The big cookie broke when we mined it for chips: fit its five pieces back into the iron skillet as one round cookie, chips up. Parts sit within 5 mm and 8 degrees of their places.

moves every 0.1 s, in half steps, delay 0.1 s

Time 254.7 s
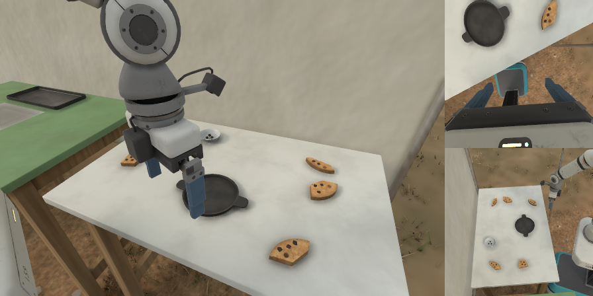C533 R479564317499600500569500427110e419437295

hold
B503500495
B512500481
B522499461
R506502501 B531499442
B537499427
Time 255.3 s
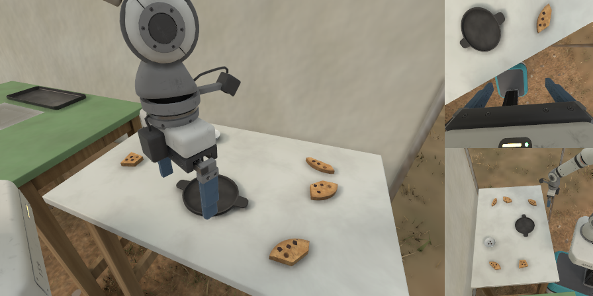C533 R484564317499600500566500425110e424437297

R500500498 B541497416
B539497413
B533497419
B525495435
B514493462
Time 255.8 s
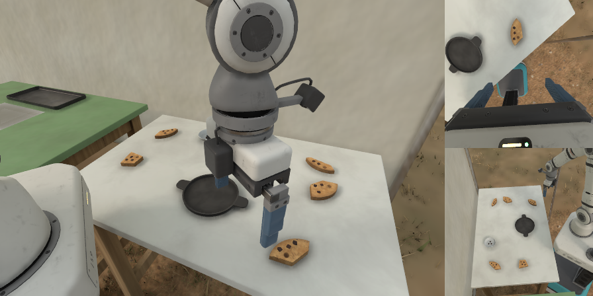C533 R506564307499600500547500412110e442437301

hold
R494496501
hold
hold
hold
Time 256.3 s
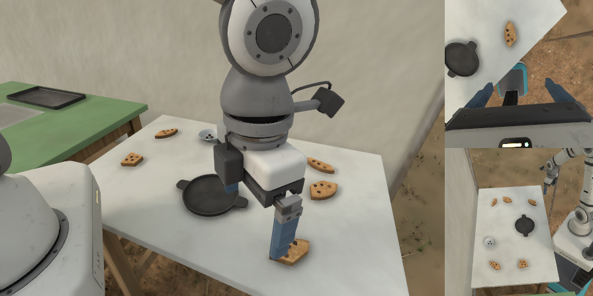C533 R508564305499600500544500410110e445437301

R498500500
hold
hold
hold
hold
R510512508500498500460 B500500500
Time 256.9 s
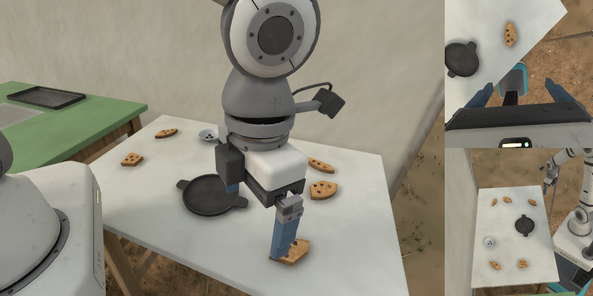C533 R508564305499600500544500410110e445437301

R523530519500494498460
R541554533500492498460
R551572543500490500460
R557586548500490500465
R556590546500490500500
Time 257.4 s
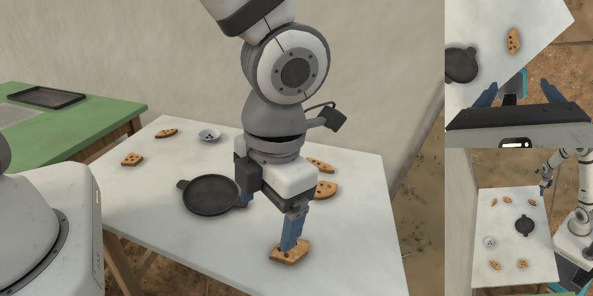C533 R516574311500600500548500412086e459442304

R551594543502492500500
R546596538502492500500
R536592530
R525580521500496498500
R513558511
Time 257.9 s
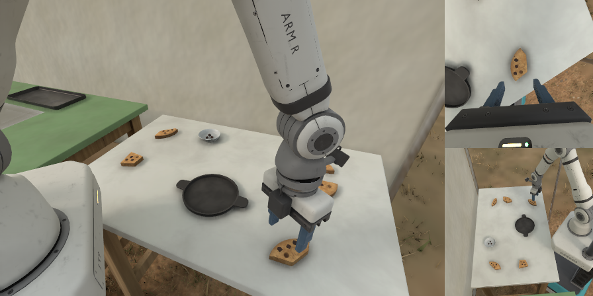C533 R528599321499600500554501416060e484458312

R505536505
hold
R500504500
hold
hold
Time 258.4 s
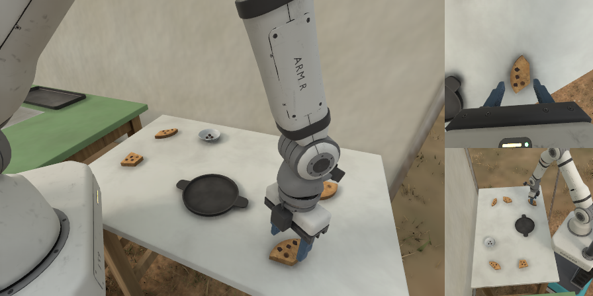C533 R530608323500600500555500417060e490465314

R501510498
R503520497
R503526497
R502524500
R500516500
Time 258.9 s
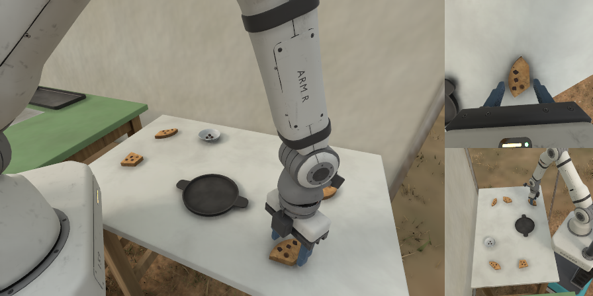C533 R531612323499600500555500417060e493467315

R500510500
hold
R500500500500500500494
hold
hold
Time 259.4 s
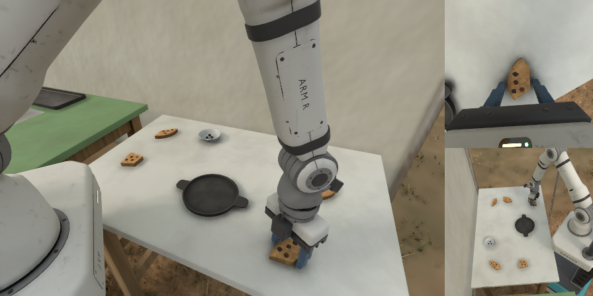C533 R531614323500600500555500417058e494469315

R500500500500500500494
hold
R500500498500500500494
hold
R498500500
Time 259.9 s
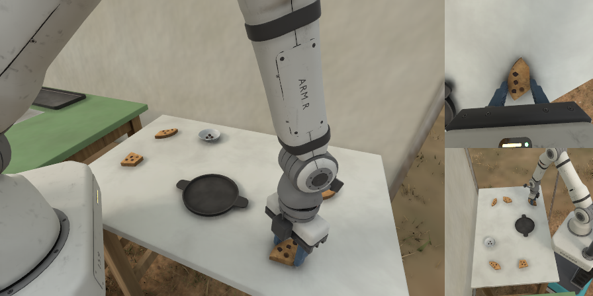C533 R531614322500600500555500417046e494469315

hold
R500500500500500500494
hold
hold
hold
R500488500
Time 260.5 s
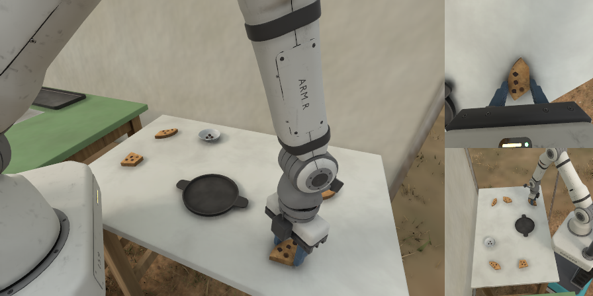C533 R531614322500600500555500417045e494469315

R499474502500498500500
R488466511
R475464524500498500500
R449464553500494500500
R425466582502492500500
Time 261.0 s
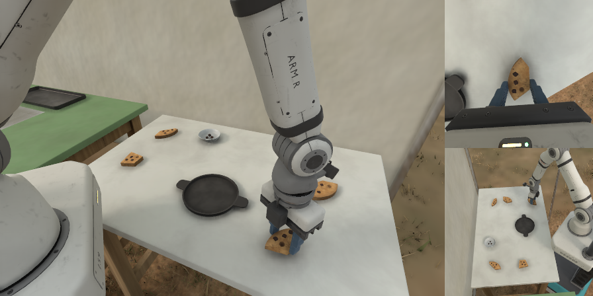C533 R527607326500600500556500417045e489464316

R410474598502490500500
R407482600500490502500
R405490601500490502500
R403494601500490502500
R403500601502490501500
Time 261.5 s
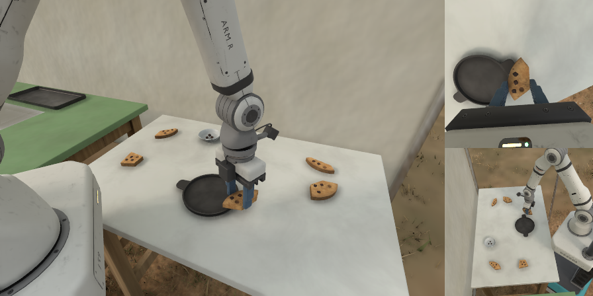C533 R506602349500600499563499422045e475457331

R405506601502490501500
R415512590502490501500
R430518576500492500500
R455520552502494500500
R474520529
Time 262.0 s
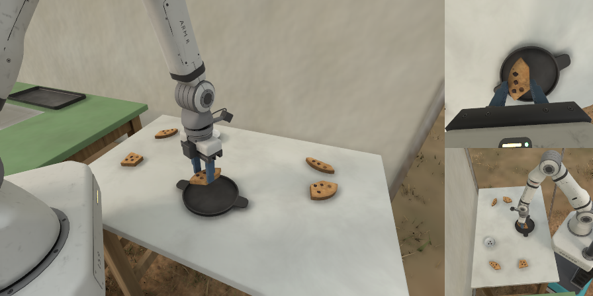C533 R482604374501600499570499428045e462457348

R490512511
R497504505
hold
hold
R501508496
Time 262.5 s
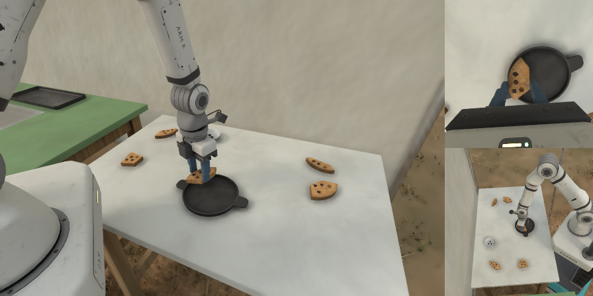C533 R480606376500600500570500429045e461459352

R503514495498500500500
R501518496
R500518500
R500516500
R500514500
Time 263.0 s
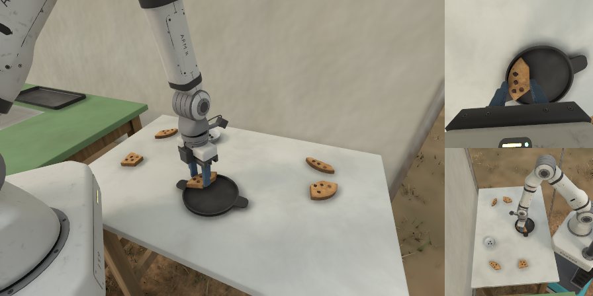C533 R480610376500600499570500429045e463462354

R500512500
R500510500
hold
R500502500500500500510
R500502500500500500508
hold
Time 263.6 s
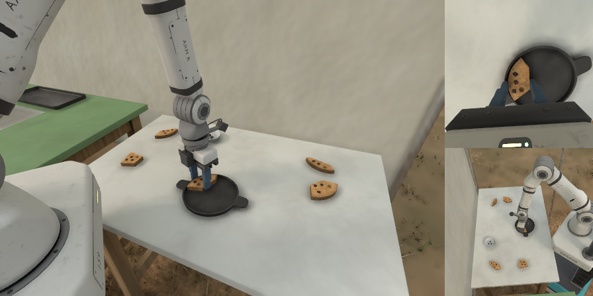C533 R480612376500600499570500429045e464464356

hold
hold
hold
R500486500
R499474502
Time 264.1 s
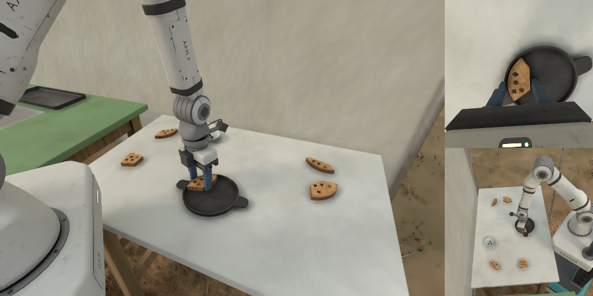C533 R480613376500600499570500429053e464464356

R491470513500502500500
R481472531500506500500
R462476567500512500500
R447478597502516501500
R436482612500518502500
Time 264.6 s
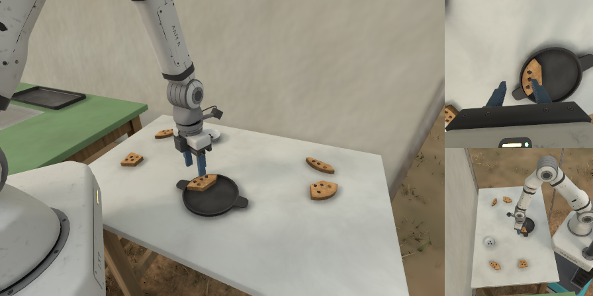C533 R475605385500600500566500425053e457460355

R433488615500520500500
R433492617500520500500
R433494617502520501500
R433498617502520501500
R433500617500520502500
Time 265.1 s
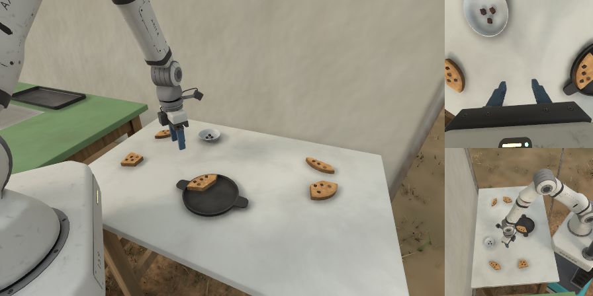C533 R458603416500600500552500414053e443464367

R433504617500520502500
R435508614502520501500
R442512600502518500500
R450514584500514500500
R466516557500510502500
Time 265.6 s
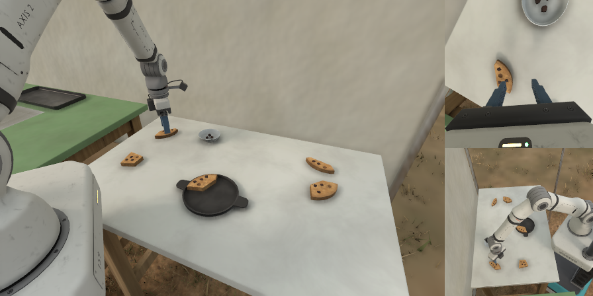C533 R441605444500600499536499407053e432476381

R481514533502506501500
R495508514
R499504504
hold
hold
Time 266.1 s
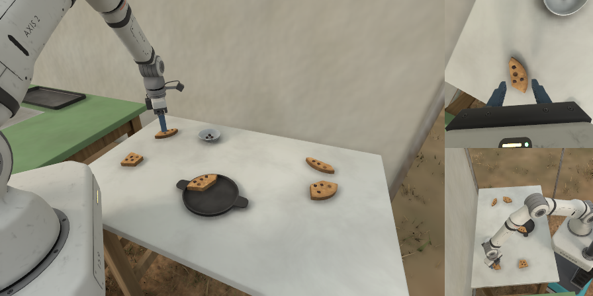C533 R437607451500600500532500405053e430482385

R498510499
R497522497
R497528497
R500524498
R500516500
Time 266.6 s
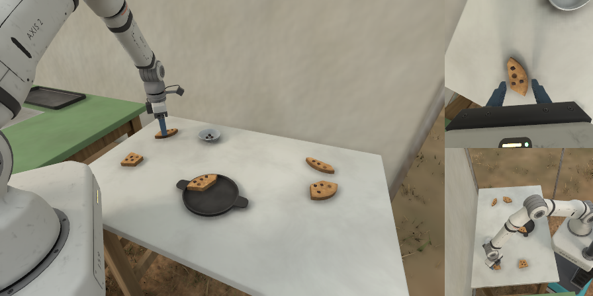C533 R437612450500600500533500405053e430484386

R500510500
hold
R500500500500498500494
hold
hold
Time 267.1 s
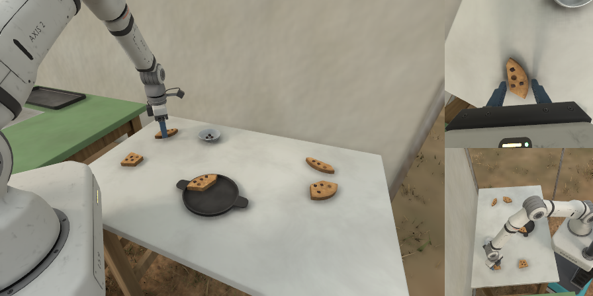C533 R437614450500600500533500406048e430486387

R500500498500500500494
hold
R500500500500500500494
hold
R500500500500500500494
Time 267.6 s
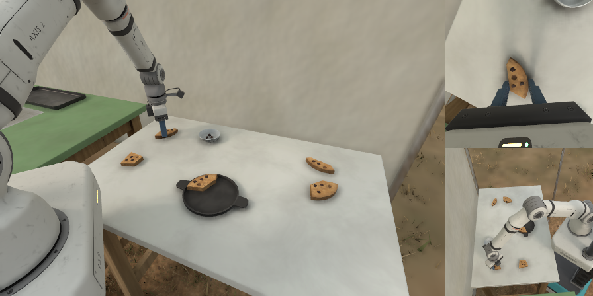C533 R437614450500600500533500406040e430486387

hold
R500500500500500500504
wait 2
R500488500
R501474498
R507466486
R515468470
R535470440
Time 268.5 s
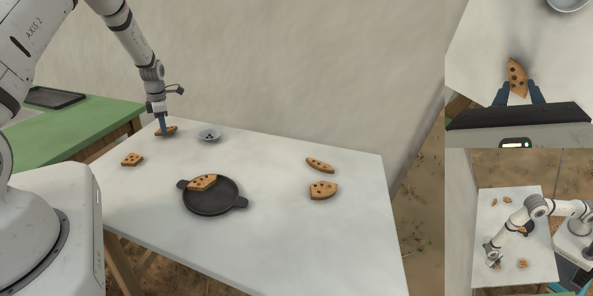C533 R438609449500600500533500406039e430483385

R553472411
R563476392498500499504
R564482388
R564486388
R565490386500502500504
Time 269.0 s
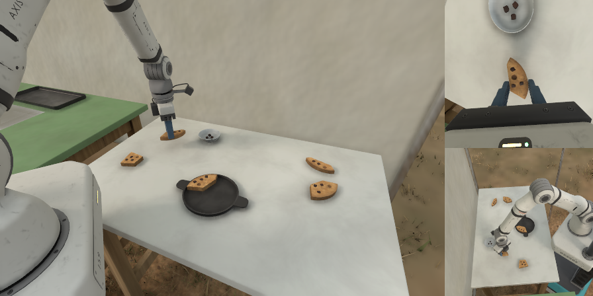C533 R451603427500600500533500406039e437468374

R565492386
R566494388
R566496388
R566498388
R566502388
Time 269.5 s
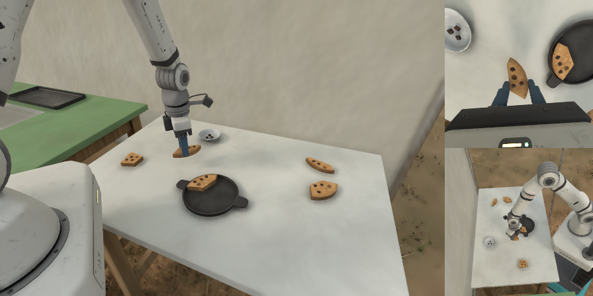C533 R468601397500600501533501405039e449459359

R566504388498502499500
R566506388
R564508390
R559512402
R548516417
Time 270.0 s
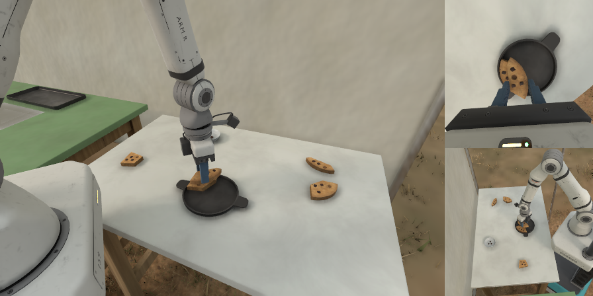C533 R485602368500600501532501405039e463455345

R534518445
R519516469
R509510487
hold
R500500500
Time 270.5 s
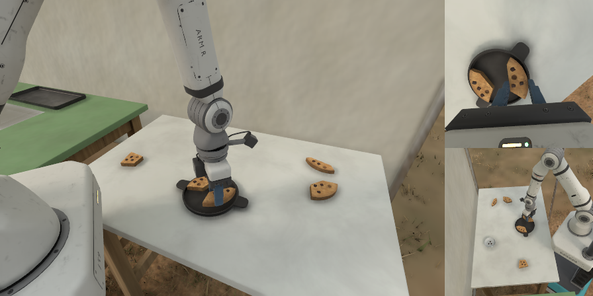C533 R492606355500600500532500405039e471457339

hold
hold
hold
R500508502
R501516504
R500520502
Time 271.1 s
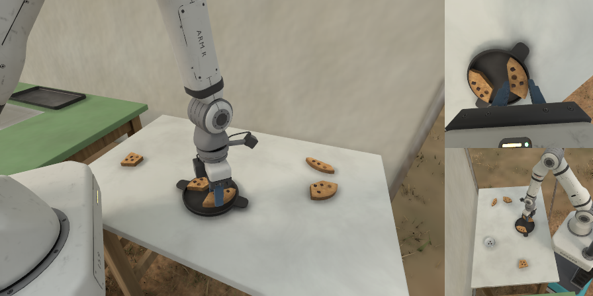C533 R492606355500600500532500405039e472458339

R500518500
R500516498
R500514500
R500510500
R500508500
